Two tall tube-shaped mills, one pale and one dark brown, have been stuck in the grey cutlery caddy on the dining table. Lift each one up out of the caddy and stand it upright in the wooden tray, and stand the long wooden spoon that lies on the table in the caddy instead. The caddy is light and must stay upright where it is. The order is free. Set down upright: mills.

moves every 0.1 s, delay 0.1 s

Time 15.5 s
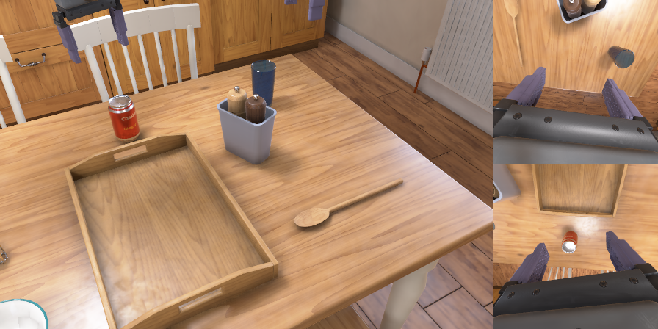C541 R424595448505600499425503434094e352503463 L529585476499600497460502592094e549497548

hold
B500502498
B500508493
B500515487
B501523480
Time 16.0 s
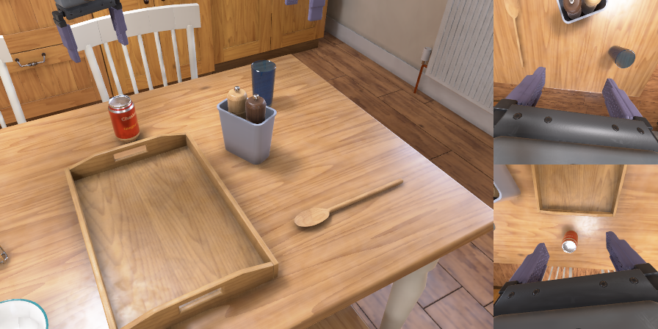C541 R424595449505600499424503435094e352503464 L529585476498600497461502592094e550497547

B501530474
B502537468
B502543462
B503548457
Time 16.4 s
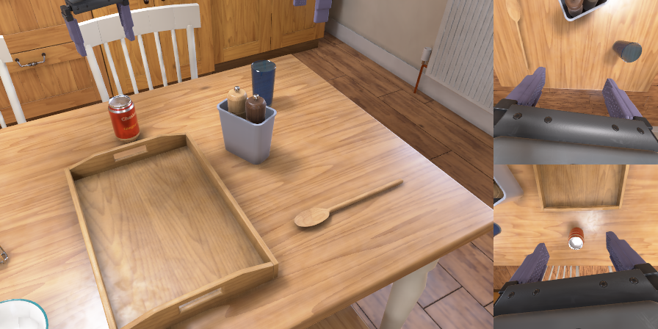C541 R426595456505600498418503442094e355503476 L533585473498600497470502595094e559497543

B503553453
B504558449
B504562446
B504565443
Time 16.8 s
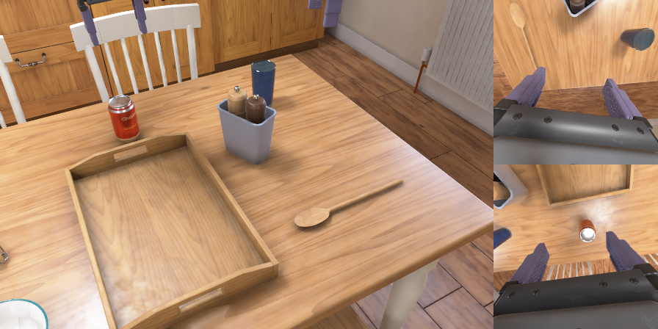C541 R431595467505600497411503455094e363503496 L539585467498600497484502599094e574497533

B505567441
B505568439
B505569439
B505569439
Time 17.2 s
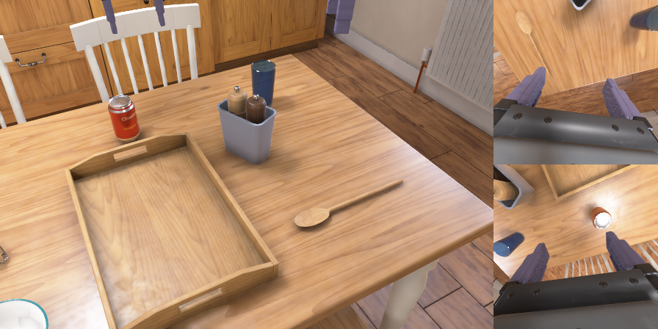C541 R439595479504600496404503473094e378503520 L545585459497600498503502600094e592497518

B505568440
B505566442
B504563444
B504560446
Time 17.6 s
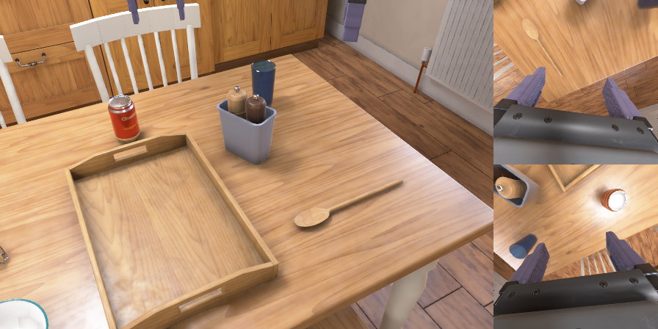C541 R449595489504600496400503491094e397503541 L550585450497600498521502598094e607497499

B504556450
B503552455
B502546460
B502540464
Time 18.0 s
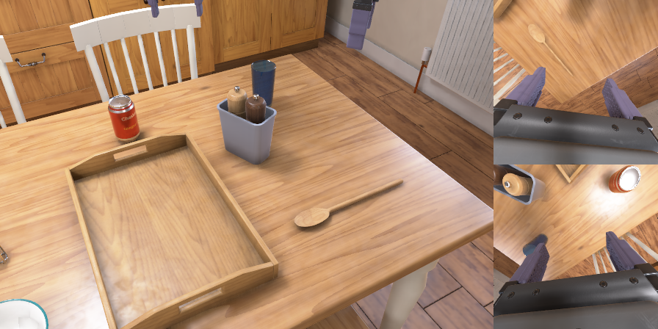C541 R459595496503600495400503506094e415503556 L553585443497600499536502593094e616497481

B502534470
B501527476
B500519482
B500512489
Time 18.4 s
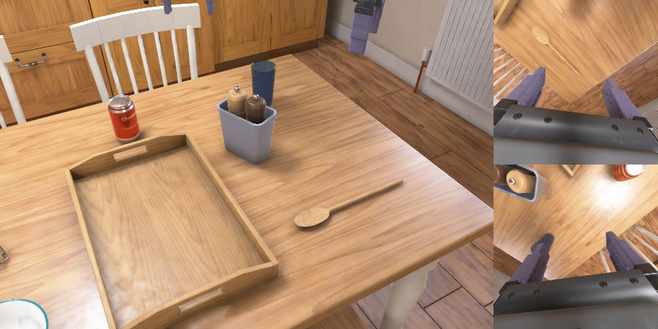C541 R465595499503600495401503515094e428503564 L553585438497600499544502590094e621497470

hold
hold
hold
hold
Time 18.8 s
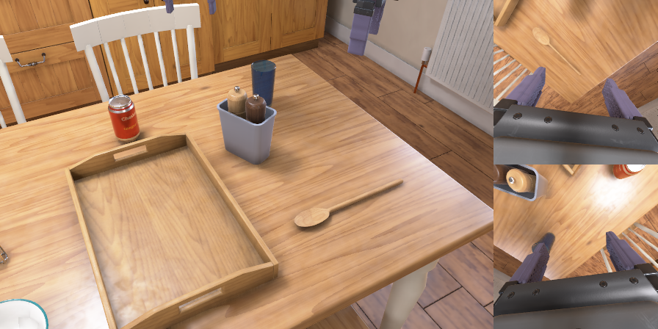C541 R465595500502600495401503516094e431503565 L553585437496600499545502589094e621497467

hold
R503502495497496499500 L495505501502501503500
R507505489494492498495 L490510502504501506500
R511509483490488497500 L485515503506502509500
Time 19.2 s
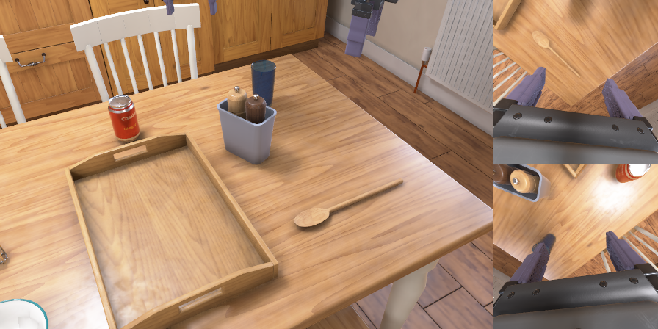C541 R466595498504600492401505512094e430503565 L552587438493600501546502589094e622498467

R513510478487485496492 L480520503508503512500
R515511476486482495500 L476524504510503514500
R517512473484480494500 L473526505511504516500
R518512473483480494497 L472527505511504518500
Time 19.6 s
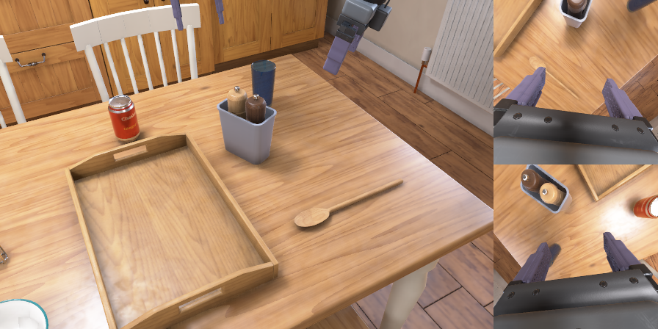C541 R473600488515596475402511485086e428508566 L542596439475596515549499587094e623507464

R518511474483480494493 L472528506512504518500
R518511474483480494500e496518501 L472527505512504518500
R517511474483480494497e497516499 L471526505512504519500
R518511475483479494500 L472525505512504518500
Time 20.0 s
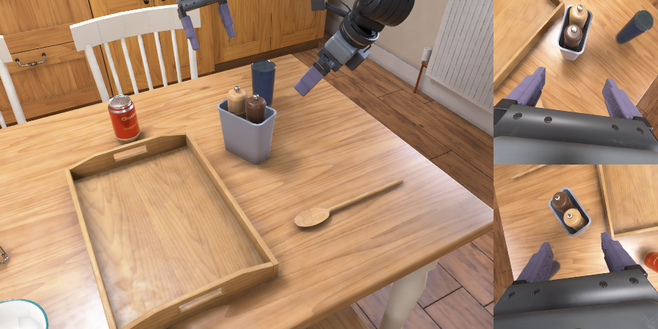C541 R481605476533585460413512453076e426516567 L530608441452581533555498583094e623523461

R518511476483480494497 L474524505511504517500
R516509478484482494500 L478521504509503515500
R515508481487484495500 L482518503508502512500
R511506486490488496500 L486512502506501509500
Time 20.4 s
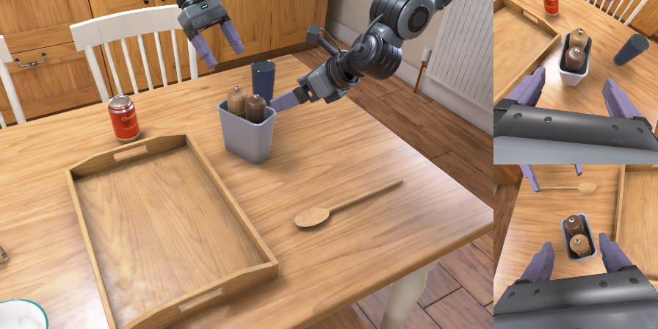C541 R489610466553571454431504428073e427525563 L519618443438562548560499580094e617539461

R507504490493492497500 L491508502504501506500
R504503495496496499500 L496505501
hold
hold
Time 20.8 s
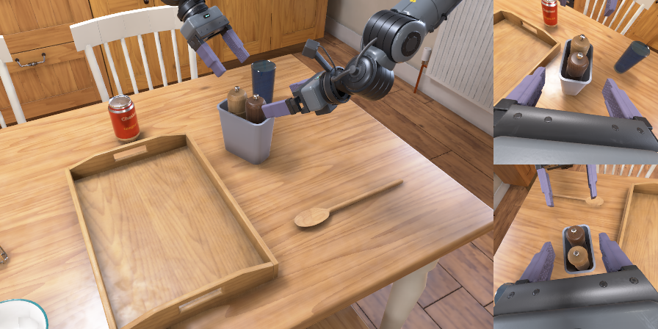C541 R491611463560566454439500421073e428529559 L516621444434555552561500579094e612547462

hold
R504506498 L498508503
R508512495 L495518505
R512518493 L493529508
R515522491500501500500 L491536509
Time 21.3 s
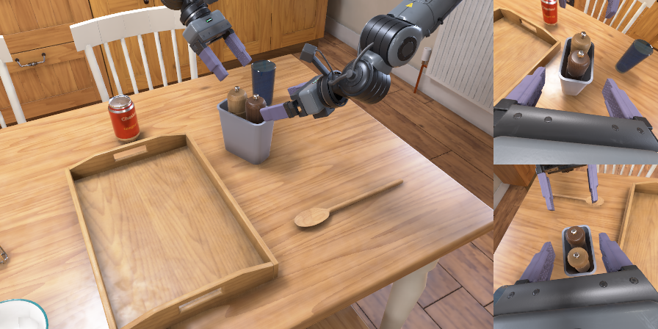C541 R493614461560566454439500421073e429530557 L515625445434555552561500579094e610549463

R518526490 L488539512500501500500
R519528489 L486538513
R517525488e514514480 L485534513
R515520489 L485528513
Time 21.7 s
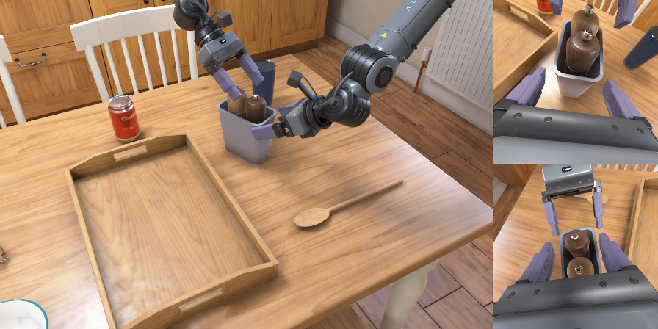C541 R501625457559566453438500421073e434538549 L509642450435554553562500578094e600559467

R511514491 L487520510
R508510494 L490514508
R504505497 L494506504
R501501499 L498502501
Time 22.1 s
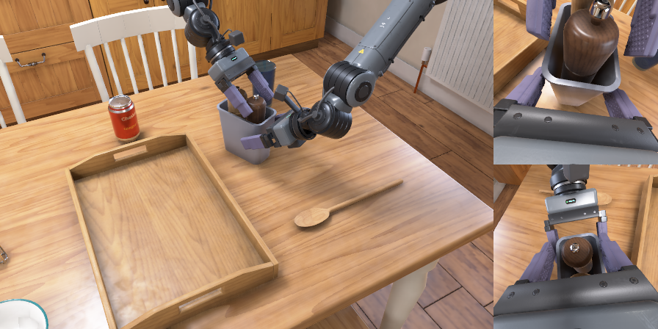C541 R506632453559566453438500421073e439542543 L504652454435555552562500578094e592566473

hold
R500500500500500500460 L500500500500500500460
R500500500500500500460 L501500500500500500460
R500500500500500500460 L501500500500500500460
hold
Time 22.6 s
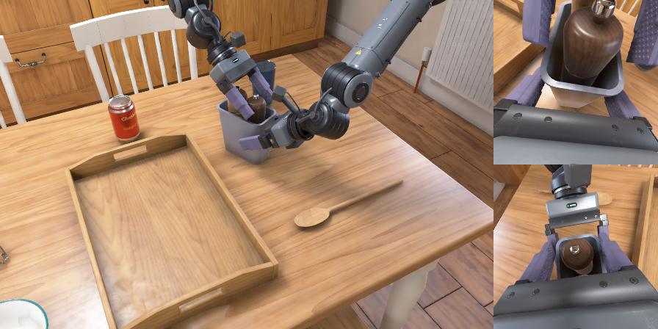C541 R507632453559566453438500421073e439543542 L503652455435555552562500578094e591567473

R500500500500500500460
R500500500500500500460 L499500500500500500460
R500500501500500500490 L499500499500500500460
R500500501500500500490 L499499500500500500490
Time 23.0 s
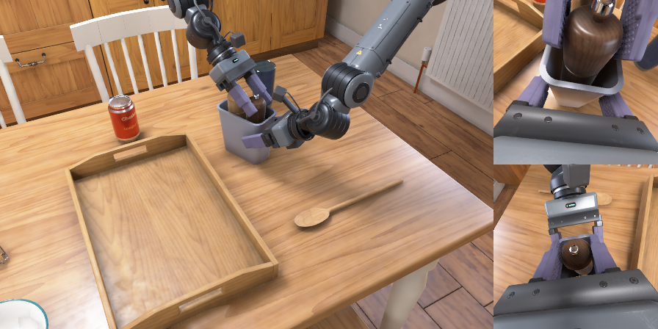C541 R506632453559565453438500422047e439543542 L503652455435555552562500578076e591567473

R501500500500500500490 L500500500500500501490
R501500500 L500501499500500501490
L500502499
hold
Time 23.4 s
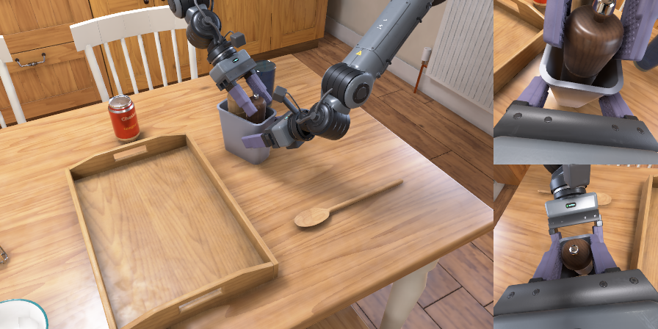C541 R506632453559565453438499422047e439543543 L503652455434554553562499578076e591567474

hold
hold
L500502500499500500500
hold
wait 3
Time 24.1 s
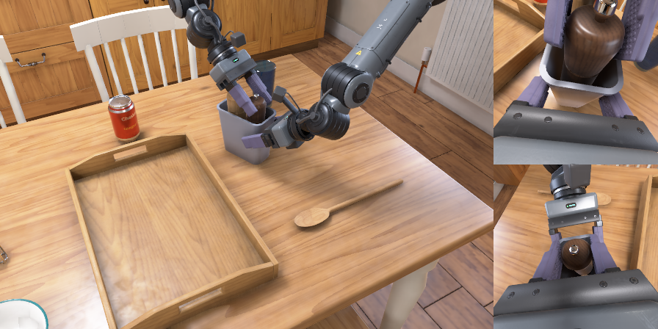C541 R506632453559565452437499422047e439543543 L503652455435554552562499578076e591567474

L500503500
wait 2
R497500499503499497500
R491498495506499492500
R490496497503500492500 L500502500
